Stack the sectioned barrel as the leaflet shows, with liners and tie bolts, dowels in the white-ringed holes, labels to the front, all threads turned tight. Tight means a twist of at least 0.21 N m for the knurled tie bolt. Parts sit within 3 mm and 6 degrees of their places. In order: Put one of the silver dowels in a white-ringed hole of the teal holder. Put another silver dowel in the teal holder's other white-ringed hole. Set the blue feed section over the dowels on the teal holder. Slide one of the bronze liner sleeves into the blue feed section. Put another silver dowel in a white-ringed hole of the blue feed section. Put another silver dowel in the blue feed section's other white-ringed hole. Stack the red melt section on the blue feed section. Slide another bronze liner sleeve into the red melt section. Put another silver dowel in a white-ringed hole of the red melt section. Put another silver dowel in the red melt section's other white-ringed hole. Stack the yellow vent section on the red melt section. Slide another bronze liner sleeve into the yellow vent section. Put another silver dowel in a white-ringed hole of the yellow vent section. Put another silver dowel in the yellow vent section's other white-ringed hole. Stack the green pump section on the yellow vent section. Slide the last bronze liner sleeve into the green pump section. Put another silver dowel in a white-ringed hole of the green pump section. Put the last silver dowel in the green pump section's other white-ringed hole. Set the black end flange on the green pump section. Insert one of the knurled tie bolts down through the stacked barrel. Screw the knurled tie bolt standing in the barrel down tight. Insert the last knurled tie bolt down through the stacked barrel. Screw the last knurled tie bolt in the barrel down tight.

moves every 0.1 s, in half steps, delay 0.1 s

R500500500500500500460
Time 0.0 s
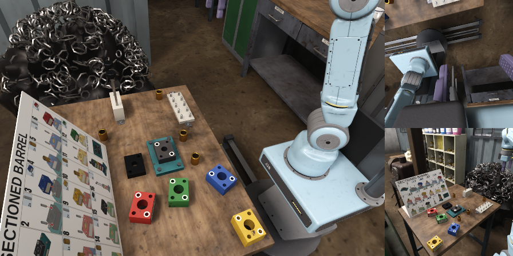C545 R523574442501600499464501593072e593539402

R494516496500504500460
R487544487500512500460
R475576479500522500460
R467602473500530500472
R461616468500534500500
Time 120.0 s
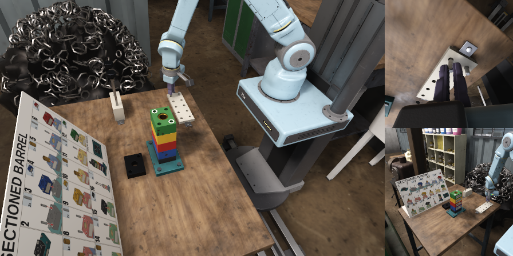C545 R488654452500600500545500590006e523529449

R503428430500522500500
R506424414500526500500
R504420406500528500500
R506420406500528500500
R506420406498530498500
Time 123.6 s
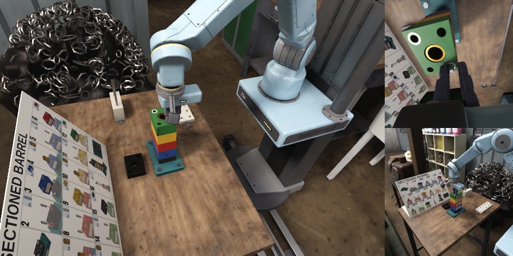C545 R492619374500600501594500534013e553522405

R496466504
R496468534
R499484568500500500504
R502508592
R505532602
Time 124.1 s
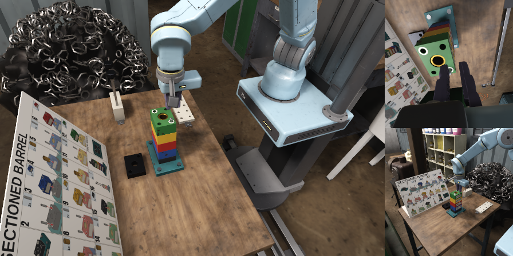C545 R492613384500600500594500534017e554519410

R503548604500500500500
R503556604
R503560602
R504558600
R503558602
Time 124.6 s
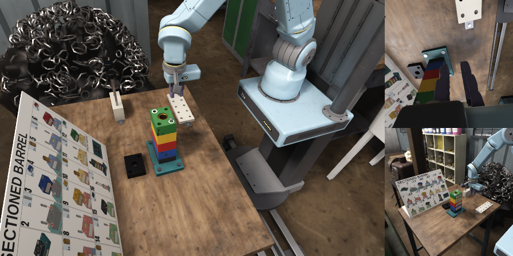C545 R493627412500600500594500534017e550516421

R504558600
R503560602
R501558602
R504556600
R504558596
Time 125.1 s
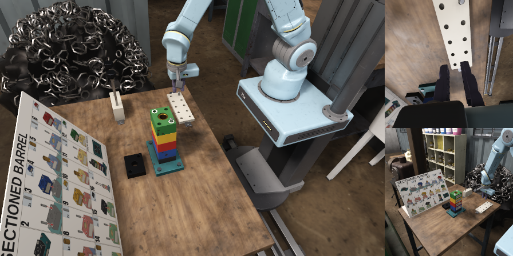C545 R494643440500600500594500534017e536521433

R502554582
R503552562
R502550534
R500546510
R500528500
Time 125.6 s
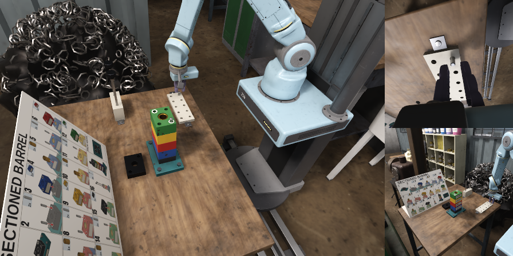C545 R495659456500600500594500534017e522531449

hold
R500500500
hold
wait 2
R502498502
R504498504500500500482
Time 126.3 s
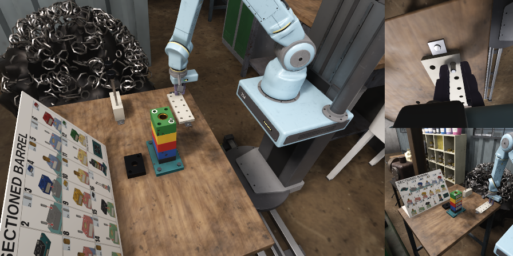C545 R495660456500600500594500534017e521532449

hold
hold
hold
hold
hold
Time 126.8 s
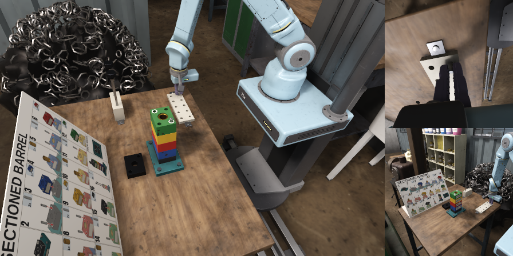C545 R495660457500600500594500534006e521532449

R500496500
R500484500
R500468494
R493450468e537468472
R487436439
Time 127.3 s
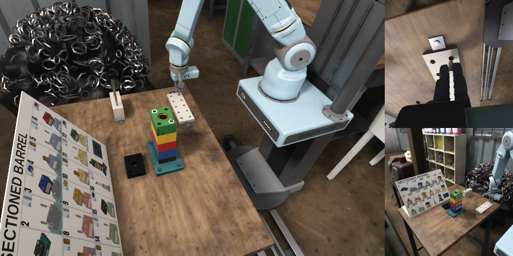C545 R495653454500600500594500534006e526527446

R482430413
R481428397
R477426391
R479428395
R479430395
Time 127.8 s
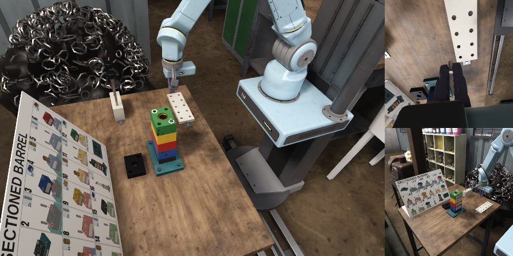C545 R489633427500600500594500534006e541519428

R479430393
R477428393
R477430393
R477442389
R479460391
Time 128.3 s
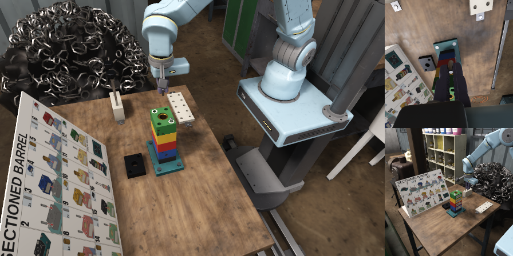C545 R484616401500600500594500534006e548518419

R482486411
R487506437
R491512468
hold
hold
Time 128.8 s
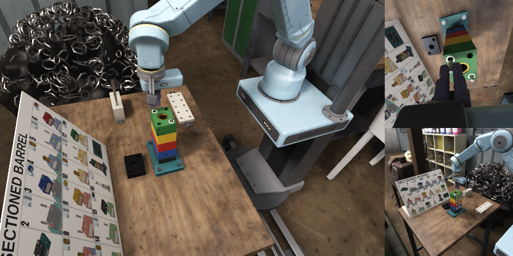C545 R480614383500600500594500534006e546524410

hold
hold
R500502500
R500506500
R500510500
R500512500
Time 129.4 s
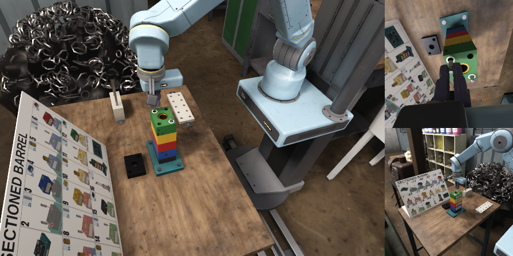C545 R480614383500600500594500534006e546524410

R500512500
R500510500
R500512500
R500512502
R500510502
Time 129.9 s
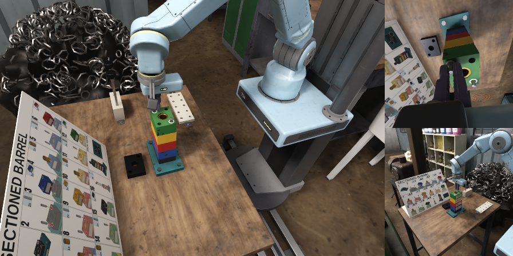C545 R480617383500600500594500534006e545525409

hold
R500502500
hold
hold
R500502500500500500510
R500502500500500500507
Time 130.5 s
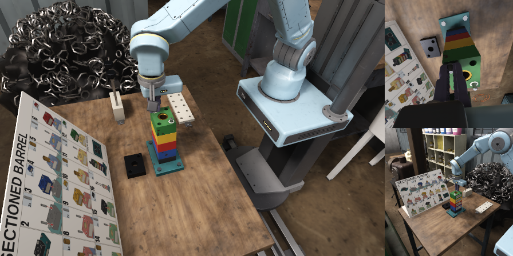C545 R480619383500600500594500534007e545525409

hold
hold
R500496500
R498480500
R490462494
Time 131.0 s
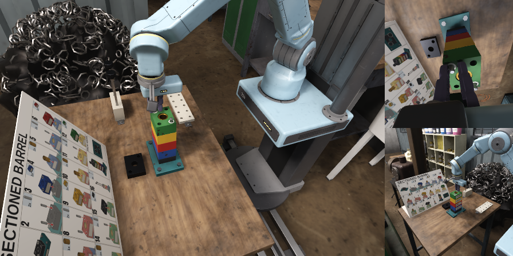C545 R480617383500600500594500534013e545525409

R471454477
R452460458500502500540
R435484441500502500540
R425510433500502500540
R429550439500502500540
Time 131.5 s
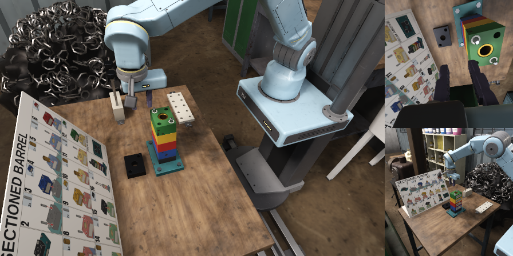C545 R466610371500600500594500533042e536535403

R446584454
R469606473
R487620485
R498624496
R500620500
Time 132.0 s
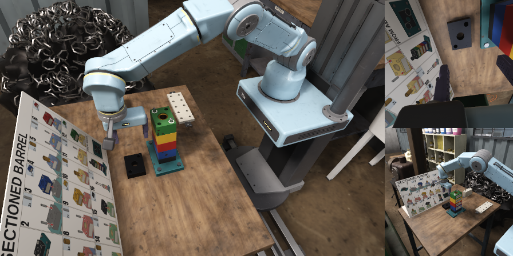C545 R458635364500600500595500532068e527552397

R500594500
R500566500
R502538500
hold
hold
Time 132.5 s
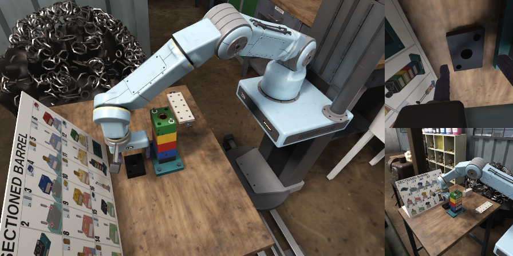C545 R458654364500600500595500532068e522563393

hold
hold
hold
R498522502500502500500
R500544504500504500500
R502548504
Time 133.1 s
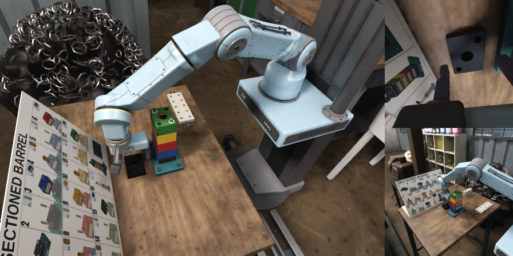C545 R458657364500600500595500531068e522563393

R506536502500500502460
R504520502500500500460
R502506500500500500460
R500500500500500500460
R500500500500500500490
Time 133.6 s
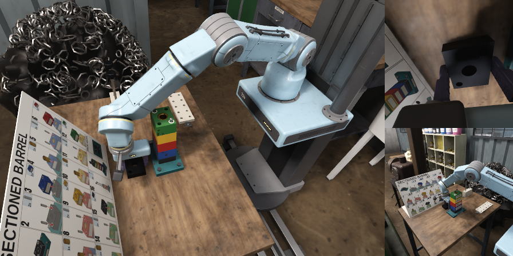C545 R459664365500600500595500531056e521567392

R500500500500500500490
R500498500500500500490
R500486500
R500468500
R500434500
R500404500
